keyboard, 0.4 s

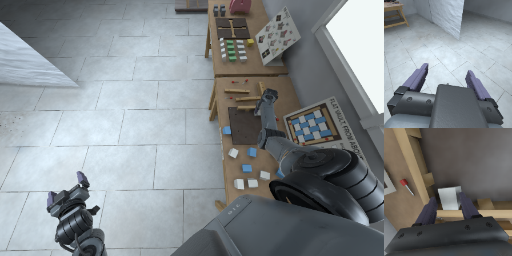R 523 865 475, 21 98 0, -98 21 -1, 55. L -508 569 -26, -72 44 55, 66 17 73, 94. Base. Head -36 69. Camera 926, 0 93 36, 100 0 0

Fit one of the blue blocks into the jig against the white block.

R> d19 r2 l2
